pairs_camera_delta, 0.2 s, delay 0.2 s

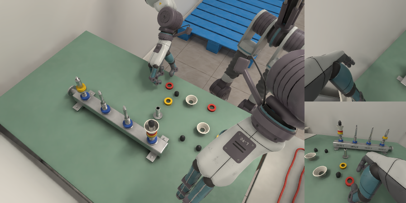R 59 -96 978, 28 77 58, -76 54 -35, 29, tips 24 24 133, 24 92 135, 9 54 93. L 119 150 464, 2 55 83, 77 -54 35, 119, tips 21 13 152, 30 -130 154, 6 -130 154. Base. Camera 794, -2 -55 -83

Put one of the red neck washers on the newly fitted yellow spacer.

R: position x=+11 y=+16 z=+3 rotation rx=+0.0 ry=-0.1 rz=-0.1 grip=-4 thumb thumb_x=+0 thumb_y=+4 thumb_z=+0 index index_x=+1 index_y=-4 index_z=+0 middle middle_x=+0 middle_y=+0 middle_z=+0 | L: position x=+0 y=+0 z=+0 | base forward=+0 left=+0 turn_left=+0.0
